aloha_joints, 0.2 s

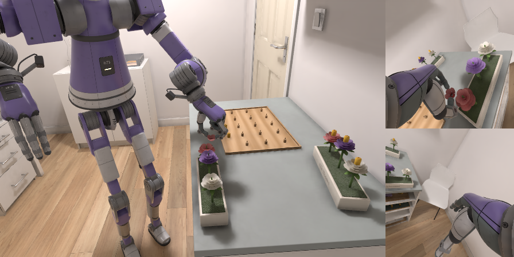R joints 1 96 -1 136 49 -53 63, 379 -302 273, 0 0 -100, 100 0 0, 96, tips 15 -12 123, 21 106 124, 4 106 125, -13 107 122. L joints 39 29 -42 109 4 -91 64, 474 151 135, 0 1 -100, -93 -36 0, 14, tips 17 -26 107, 18 -66 108, 6 -44 67, -10 -41 59. Torso joints 508. Base. Camera 994 -301 542, -72 52 -47, 61 79 -6
[0.682, 0.500, -0.734, 1.909, 0.075, -1.587, 1.109, 0.15, 0.017, -0.026, 0.107, 0.018, -0.066, 0.108, 0.006, -0.044, 0.067, -0.010, -0.041, 0.059, 0.013, 1.681, -0.024, 2.376, 0.859, -0.930, 1.103, 1.00, 0.015, -0.012, 0.123, 0.021, 0.106, 0.124, 0.004, 0.106, 0.125, -0.013, 0.107, 0.122, 0.508, 0.000, 0.000, 0.000]

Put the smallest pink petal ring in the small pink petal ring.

[0.700, 0.481, -0.772, 1.899, 0.078, -1.569, 1.104, 0.11, 0.017, -0.028, 0.105, 0.018, -0.063, 0.107, 0.006, -0.044, 0.067, -0.010, -0.042, 0.059, 0.024, 1.681, -0.033, 2.378, 0.860, -0.931, 1.103, 1.00, 0.015, -0.012, 0.123, 0.021, 0.106, 0.124, 0.004, 0.106, 0.125, -0.013, 0.107, 0.122, 0.507, 0.000, 0.000, 0.000]
